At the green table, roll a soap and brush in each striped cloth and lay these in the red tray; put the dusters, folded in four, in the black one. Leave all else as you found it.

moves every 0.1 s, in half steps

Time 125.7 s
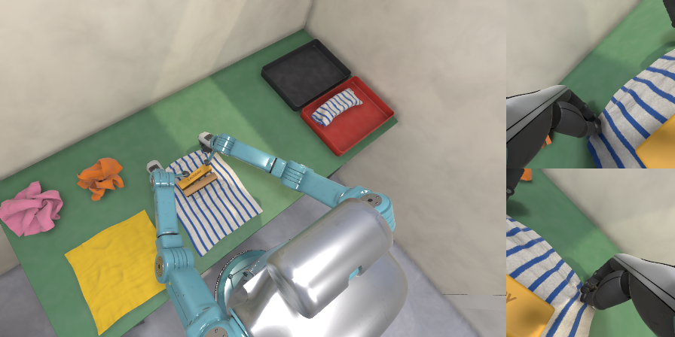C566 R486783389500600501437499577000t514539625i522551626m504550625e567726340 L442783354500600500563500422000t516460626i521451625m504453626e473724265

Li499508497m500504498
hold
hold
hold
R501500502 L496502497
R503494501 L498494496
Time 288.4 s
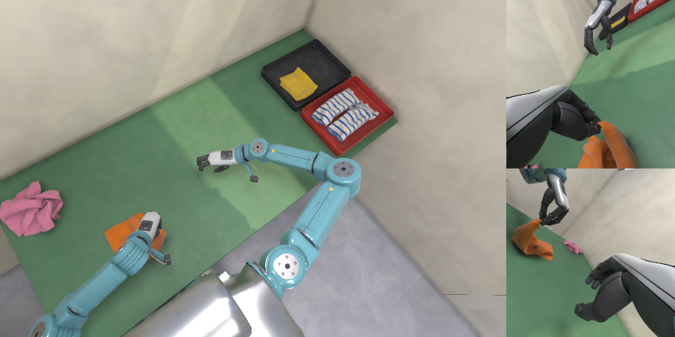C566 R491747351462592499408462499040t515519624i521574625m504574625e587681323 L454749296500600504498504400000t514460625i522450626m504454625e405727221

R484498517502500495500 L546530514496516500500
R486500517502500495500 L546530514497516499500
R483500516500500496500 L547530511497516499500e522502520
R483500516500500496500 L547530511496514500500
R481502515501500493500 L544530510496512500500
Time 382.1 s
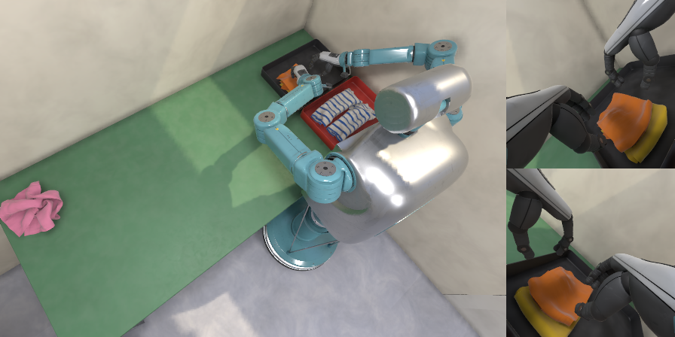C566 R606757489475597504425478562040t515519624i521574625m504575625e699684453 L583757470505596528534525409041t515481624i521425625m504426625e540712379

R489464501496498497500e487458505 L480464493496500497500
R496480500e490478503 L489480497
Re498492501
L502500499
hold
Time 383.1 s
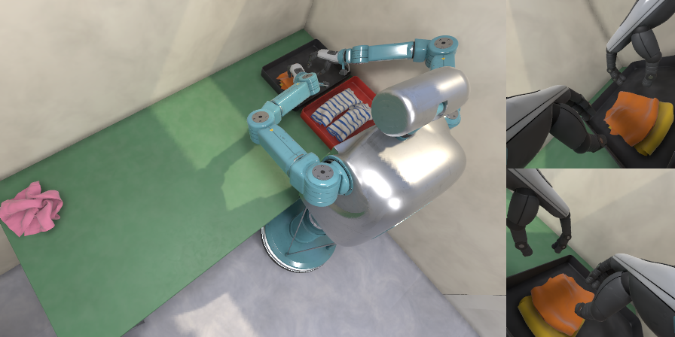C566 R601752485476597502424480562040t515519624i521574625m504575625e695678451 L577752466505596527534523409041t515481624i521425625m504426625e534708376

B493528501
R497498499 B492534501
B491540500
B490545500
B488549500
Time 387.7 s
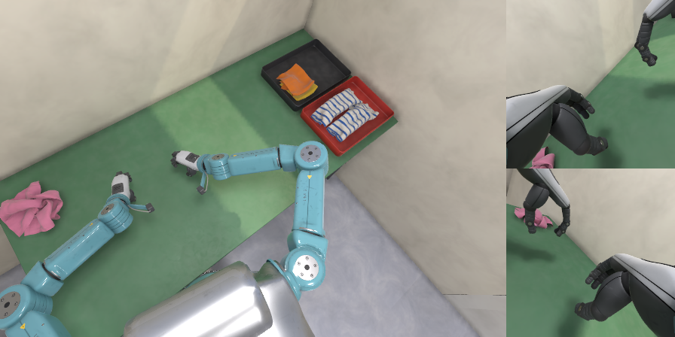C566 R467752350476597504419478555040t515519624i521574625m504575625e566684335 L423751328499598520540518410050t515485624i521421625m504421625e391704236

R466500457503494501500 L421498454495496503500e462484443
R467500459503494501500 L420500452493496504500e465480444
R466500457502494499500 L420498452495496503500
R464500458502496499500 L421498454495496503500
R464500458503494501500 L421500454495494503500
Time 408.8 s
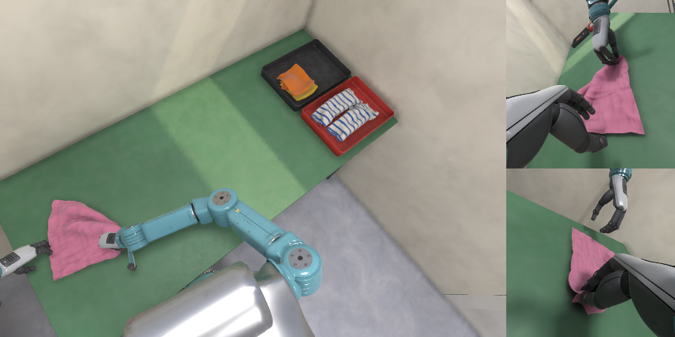C566 R417778285499600500401499511000t514537625i521550626m504550626e508717308 L360768270502600503445504416045t515483625i521423626m504423626e378696194

R532498505
R525498505
R515500503
hold
hold
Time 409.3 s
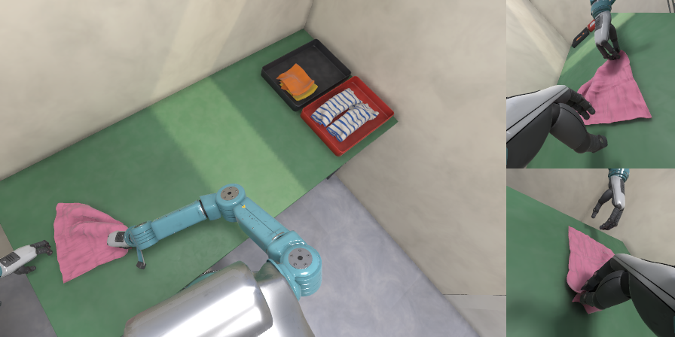C566 R422778286499600500401499511000t514537625i521550626m504550626e513718312 L360768270502600503445504416045t515483625i521423626m504423626e378696194

hold
hold
L513504495500504500500t500501500
L527510488500506500500t500503500i500498500m500498500
L541516483498508501500
L549520481498510501500
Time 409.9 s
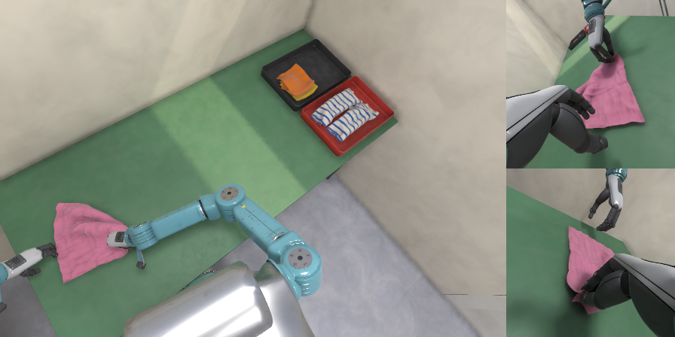C566 R422778286500600500401500511000t514537625i521550626m504550626e513718312 L365770268502600502442503418049t515485625i521421626m504421626e378696191

L550522480500510500500
L552522479500510500500
L548522479500510500500
L541526483500508500500
L527530490500506500500
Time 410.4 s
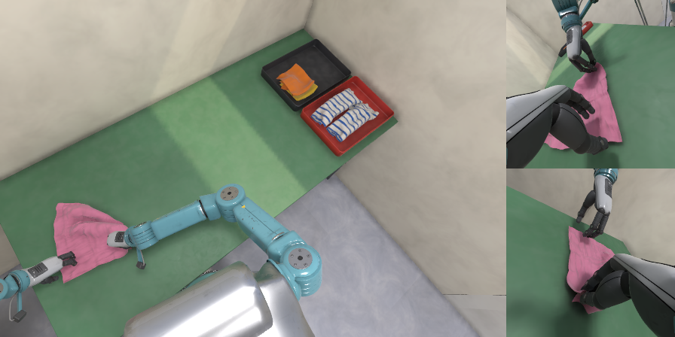C566 R422778286500600500401500511000t514537625i521550626m504550626e513718312 L378776262501600502435503424050t515486625i521421626m504421626e379697185

L513534495
L504532498
L500528500
L500520500
L500512500e499500507
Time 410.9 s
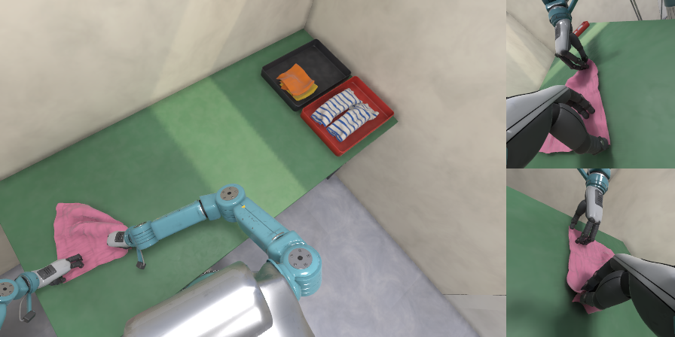C566 R422778286500600500401500511000t514537625i521550626m504550626e513718312 L380783262501600502434502425050t515486625i521421626m504421626e379700187

hold
hold
hold
Lt499499500
Lt499496500i500503500m500503500
Lt499494500i500505500m500505500
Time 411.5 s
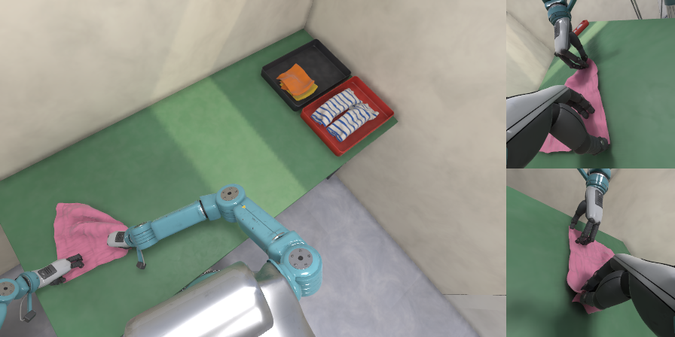C566 R422778286500600500401500511000t514537625i521550626m504550626e513718312 L380783262501600502434502425050t516486625i521421626m504421626e379699187

Li500505500m500505500
Li500506500m500506500
R498500501 Li500506500m500506500
Lt500494500i500506500m500506500
Li500507500m500506500
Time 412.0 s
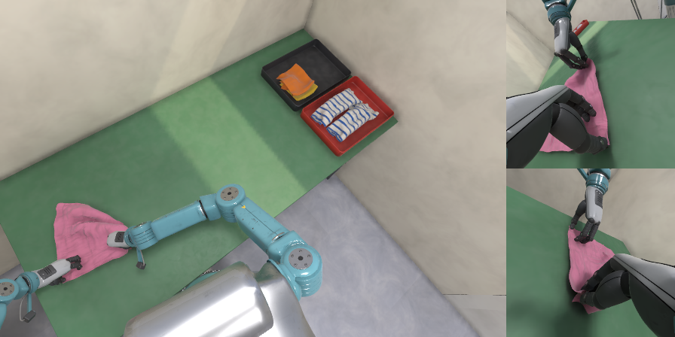C566 R422778286500600500401500511000t514537625i521550626m504550626e513718311 L380783262501600501434502425041t515485625i521429626m504430626e379699187

Li500507500m500506500
Lt500493499i500507499m500506499
L502510499t500492499i500508499m500506499
Li500508499m500506499
Lt500493500m500505500
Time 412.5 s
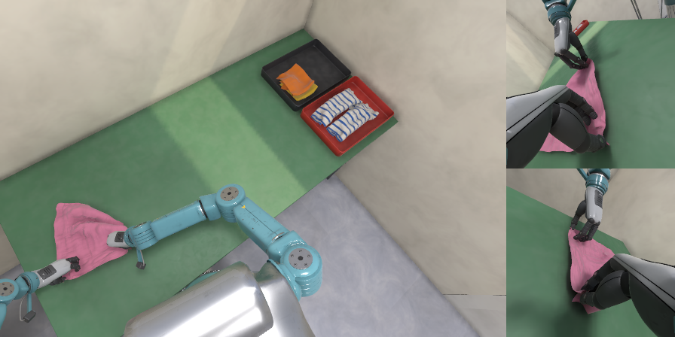C566 R422778286500600500401500511000t514537625i521550626m504550626e513718311 L380783262501600502434502425029t515482624i521437626m504438625e379699187

Li500506500m500504501
Lt500493500i500506500m500504501
Lt500492499i500507499m500505500
Lt500492500i500502499m500506500
Lt500492500m500506500
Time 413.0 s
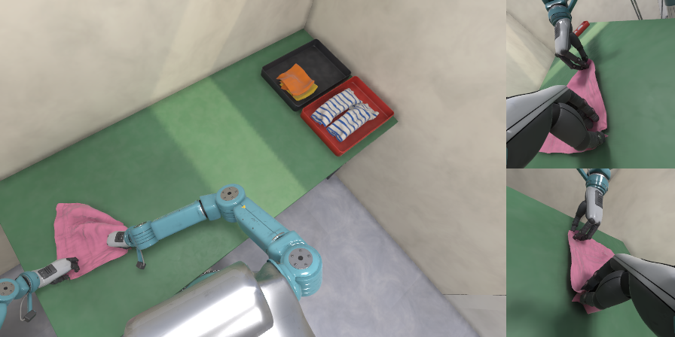C566 R422778286500600500401500511000t514537625i521550626m504550626e513718311 L380783262501600502434503425017t515475624i522441626m504445626e379699187

Lm500506500
Lt500493500m500506500
Lt500492499m500505499
Lt500491499
Lt500491499m500501499
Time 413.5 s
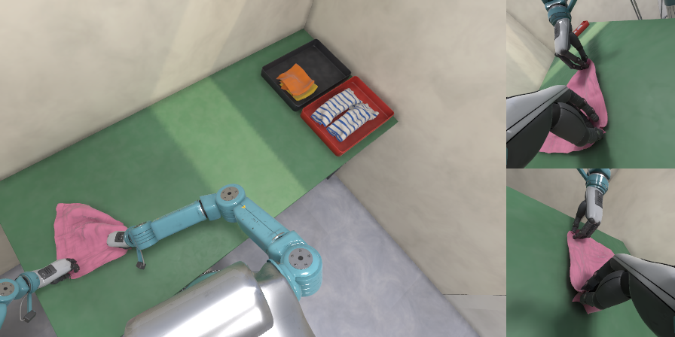C566 R422778286500600500401500511000t514537625i521550626m504550626e513718311 L380783262501600502434502425007t515469625i522442625m504452626e379699187

hold
Lt500492499
Lt500492499
Lt500492499
hold
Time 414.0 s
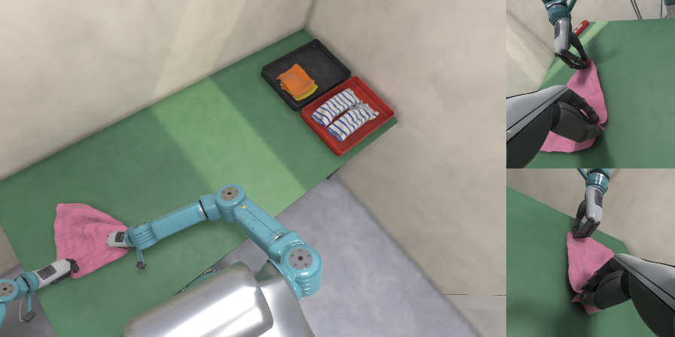C566 R422778286500600500401500511000t514537625i521550626m504550626e513718312 L379783262501600502434502425002t515464625i522442625m504451625e379699187

Lt500493500
Lt500493500
Lt500492499
Li500502499m501502499
Lt501489496i499505498m501504498
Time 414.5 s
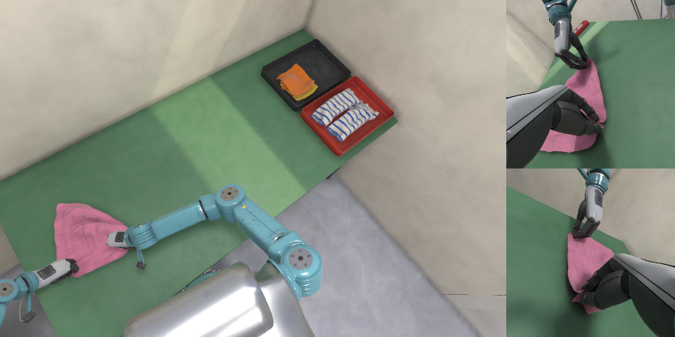C566 R422778286500600500401500511000t514537625i521550626m504550626e513718312 L379783262501600502434502425000t515460626i521442625m504450626e379699187

Lt501485494i499508497m501506497
Lt501484494i499508498m501507497
hold
hold
Lt501484494m500506497
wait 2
L502500499
L502490499
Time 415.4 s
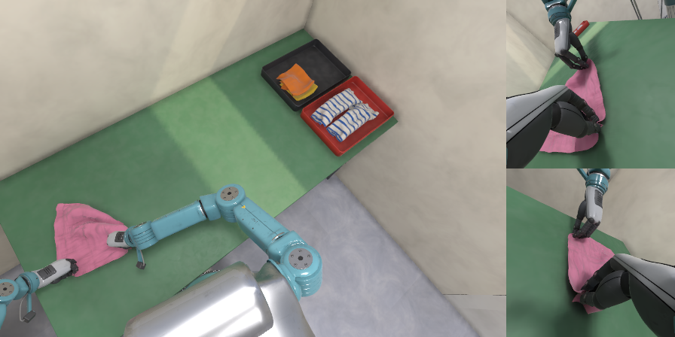C566 R422778286500600500401500511000t514537625i521550626m504550626e513718312 L380783262501600502434502425000t515459625i521445625m504451626e379699187

L500476500
L500466500
L500468500
L500476500
L500488500
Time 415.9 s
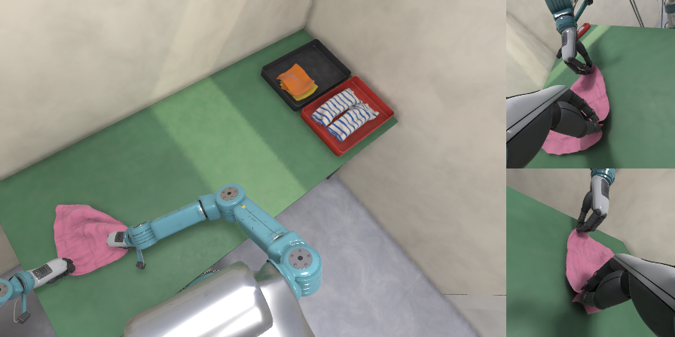C566 R422778286500600500401500511000t514537625i521550626m504550626e513718312 L380776262501600502434502425000t515458625i521445625m504455624e379696185

hold
L500500500
hold
R500498500 L500498500
R505484504500498500500 L502486504
R507468510 L505472504
R512450514500496500500e508470527 L508456507
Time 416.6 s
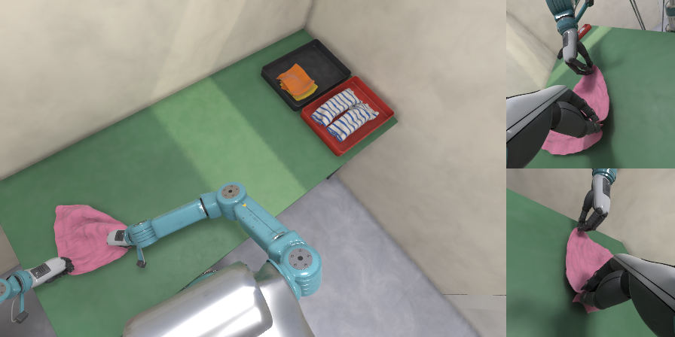C566 R423775286500600500401500510000t514537625i521550626m504550626e514717313 L380774262501600502434503425000t515458625i521445625m504455624e379695184

R513440516500494500500e511462533 L508446507500498500500
R516434517500494500500 L507442510
R517434518499494498500 L510440510499498498500
R519436519499492498500 L515440510
R521438518500494500500 L519442510500498500500
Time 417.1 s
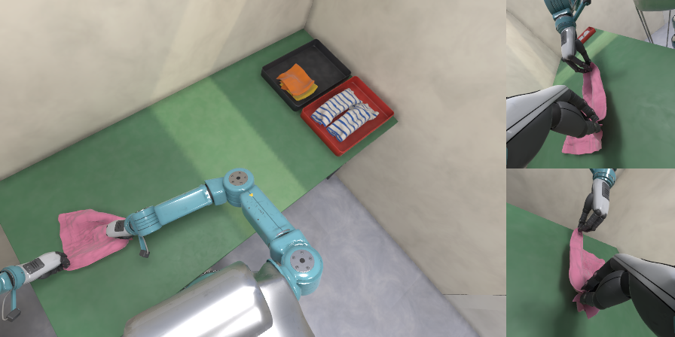C566 R427757291500600500400500504000t514537625i521550626m504550626e518707322 L383757265502600502435502424000t515458625i521445625m504455624e378690181

R527440520500494500500 L525442512500496500500
R529438521500494500500 L530440513
R529440521499494498500 L532440512500498500500
R529440521499494498500e527460524 L530440513500498500500
R529440521500494500500e526458522 L530440513499496498500
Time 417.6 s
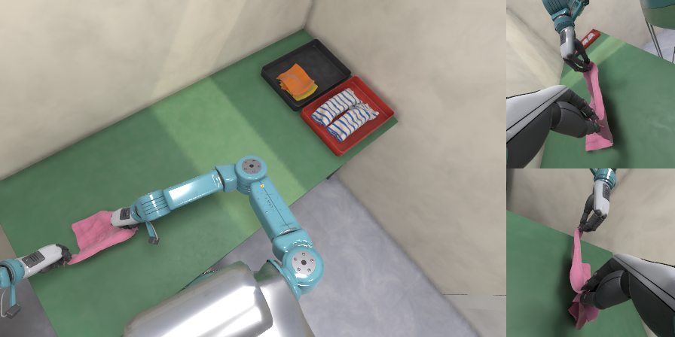C566 R435741297500600500400500499000t514537625i521550626m504550626e525698328 L391741268501600502437502422000t515458625i521445625m504455624e378686180

R529440521500494500500 L531440515e497480506
R529442521500494500500 L533440514500498500500
R529440521500494500500 L533440514500498500500
R529440521499494498500 L532442512500498500500
R529442521499494498500 L531442515502496499500
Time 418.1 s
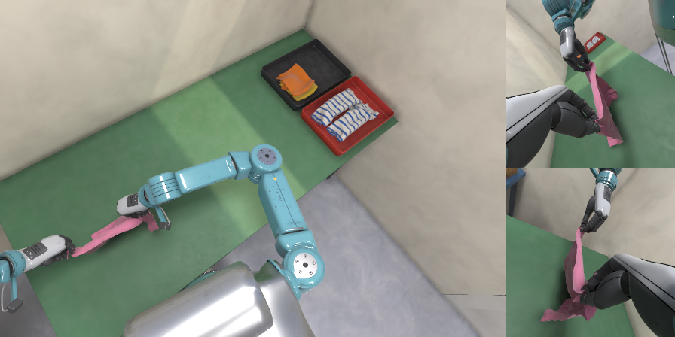C566 R443725302500600500400500493000t514537625i521550626m504550626e533689333 L399725272501600502439502421000t515458625i521445625m504455624e377682183

R535450522500494500500 L537448514
R541458521500492500500 L546456514500496500500
R551468523500492500500 L555468514500496500500
R556478524500492500500 L560478515499494498500
R559484525501494497500 L565484515499494498500
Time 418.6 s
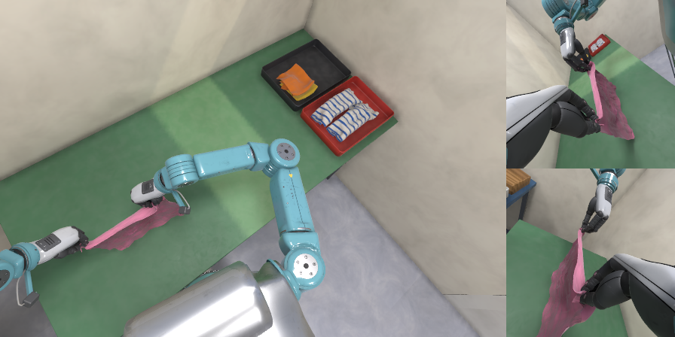C566 R453715307499600500401499487000t514537625i521550626m504550626e545684336 L410715275501600502442502418000t515458625i521445625m504455624e376679189

R561484524501494497500 L568484516500494500500
R561484524500492500500 L567484514
R561484524500492500500 L567484514500496500500e499484544
R561484524499492498500 L565484515502494499500e502478546
R558484523499492498500 L565486515502494499500e504480550
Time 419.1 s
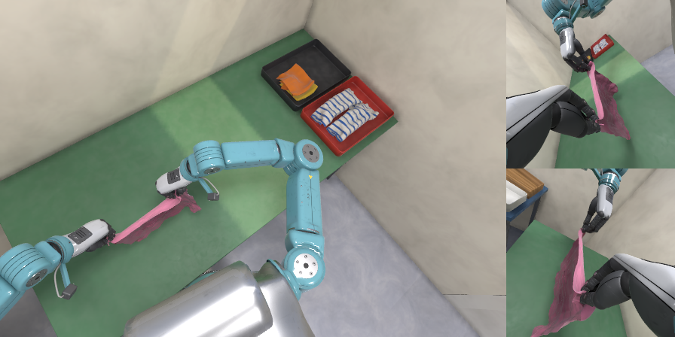C566 R471710315500600500402500480000t514537625i521550626m504550626e561684336 L430710280501600502447503415000t515458625i521445625m504455624e376676200

R549488519500494500500 L554488512499496498500e505486547
R537492514500496500500 L541490509499496498500e505490538
R520496507 L522494504e502498520
R506498503
R500498500
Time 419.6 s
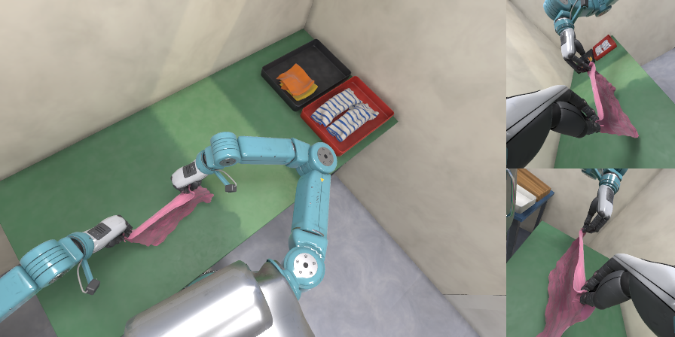C566 R479708318500600500403500476000t514537625i521550626m504550626e569683335 L439708281502600502450503414000t515458625i521445625m504455624e377674208

hold
hold
hold
hold
hold
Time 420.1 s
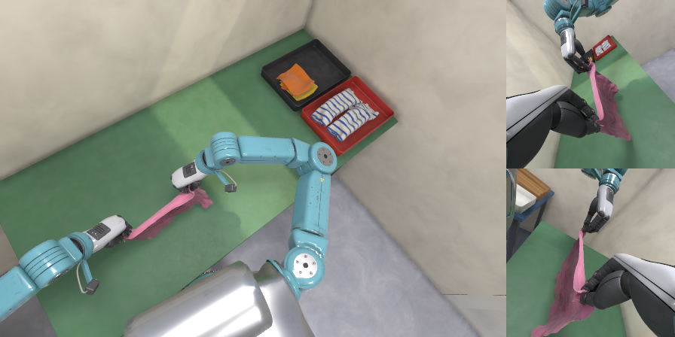C566 R479708318500600500403500477000t514537625i521550626m504550626e569683335 L439708281502600502450503414000t515458625i521444625m504455624e377674208

hold
hold
hold
hold
hold
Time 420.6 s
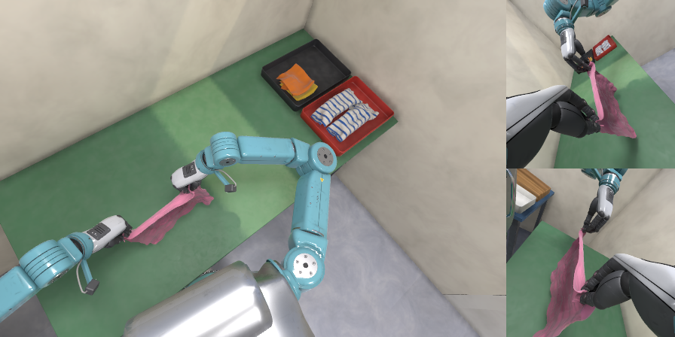C566 R479708318500600500403500477000t514537625i521550626m504550626e569683335 L439708281502600502450503414000t515458625i521444625m504455624e377674208

hold
hold
hold
hold
hold
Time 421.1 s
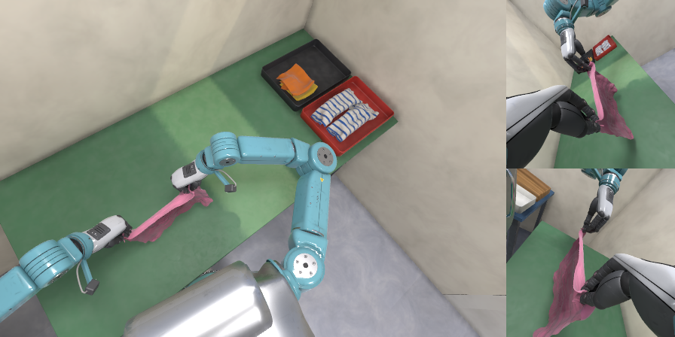C566 R479708318500600500403500477000t514537625i521550626m504550626e569683335 L439708281502600502450503414000t515458625i521444625m504455624e377674208

hold
hold
hold
R497514504499500498500e500500500 L497516504497500499500
R494532506495500496500e500506500 L495532507496500497500
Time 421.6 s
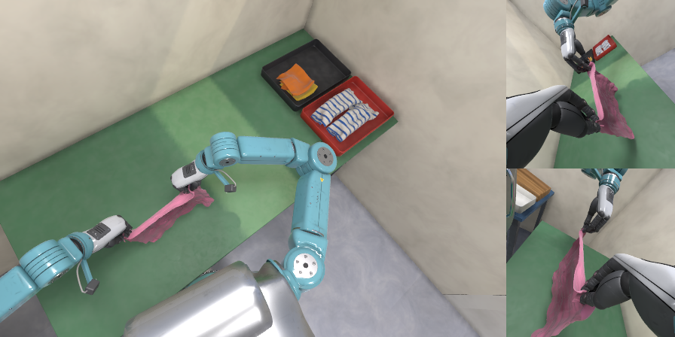C566 R479708318500600500403500477000t514537625i521550626m504550626e569683335 L439708282502600502450503414000t515458625i521444625m504455624e377674208

R491546509494500494500 L491546509495500496500
R489554513494498494500 L489552513493500495500
R483554518493500495500 L483554518493500495500
R479550525495500496500 L477550524495500496500
R477548528496500497500 L474548528498500496500
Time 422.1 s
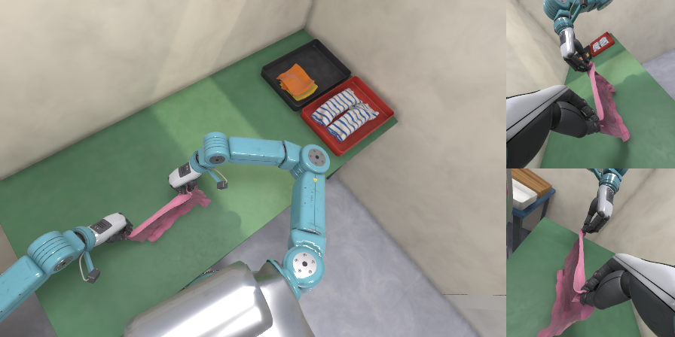C566 R476722322505600494403504476000t514537625i521550626m504550626e565689335 L435722286507600496449500414000t515458625i521444625m504455624e377681209

R473546530 L473546530498500496500
R471544531498500496500 L474544532
R472544533498500496500 L471544531497500499500
R471546531496500497500 L470546532497500499500
R471544531 L471546531496500497500
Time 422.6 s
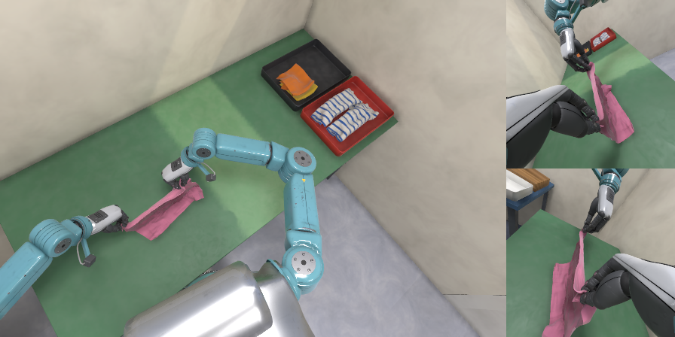C566 R468734330508599491403506476000t514537625i521550626m504550626e557695335 L428734294509599494449499414000t515458625i521444625m504455624e378687213

R471544531499500498500 L473544530
R473546530498500496500 L471544531499498498500
R471544531 L471544531496498497500e508514523
R471544531497500499500 L471546531496500497500
R472546533496500497500 L471544531499500498500
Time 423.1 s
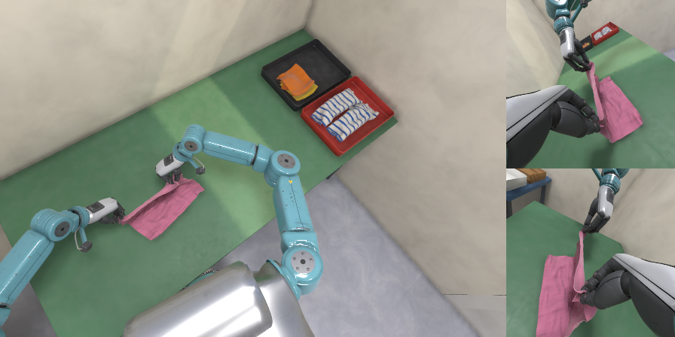C566 R461747338510599488403507476000t514537625i521550626m504550626e547700334 L420747302512599490450497414000t515458625i521444625m504455624e380692219

R474546532 L471546531498500496500
R473544530499500498500 L473546530
R473546530498500496500 L473546530497500499500
R473546530 L473546530497500499500
R473544530499502498500 L472544529497500499500
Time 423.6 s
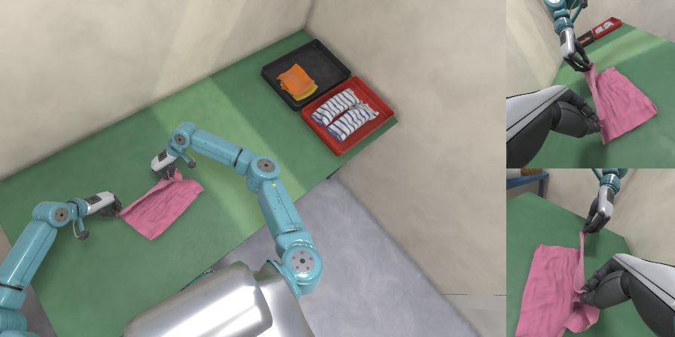C566 R453759347513598485404509475000t514537625i521550626m504550626e532704329 L413759311514598488449497414000t515458625i521444625m504455624e385699227

R478538526499502498500 L478538523497500499500
R483530518499500498500 L484530517499498498500
R491516512 L492516511
L496504505
L500500500
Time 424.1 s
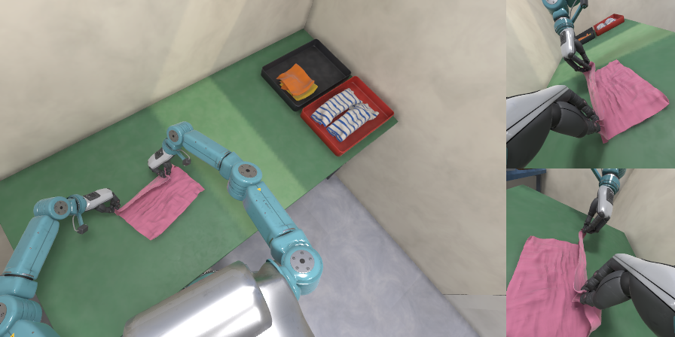C566 R450765351514598484404510475000t514537625i521550626m504550626e520704325 L409765315515598487450496414000t515458625i521444625m504455624e388703232

hold
hold
hold
R507500501499496498500 L510500497
R515500503499492498500 L522500495499500498500
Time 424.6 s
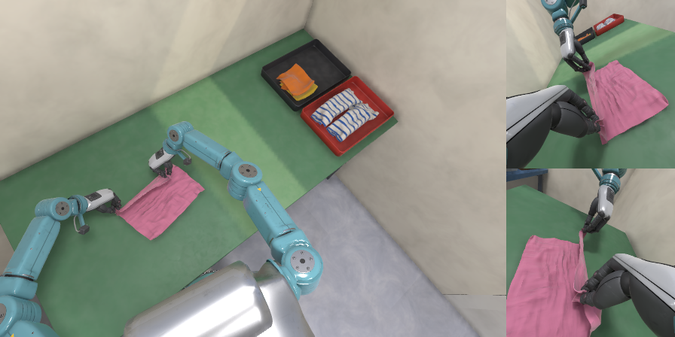C566 R451765351515598484404510474000t514537625i521550626m504550626e520703325 L411765314515598487450496414000t515458625i521444625m504455624e388703232

R519500506497490499500 L534502491498500496500
R524502507496488497500 L541502487499500494500e496498493
R527502504497488495500 L544502485499498494500
R529502498498488496500 L544502485499496494500
R531504495498490496500 L544504481498494496500
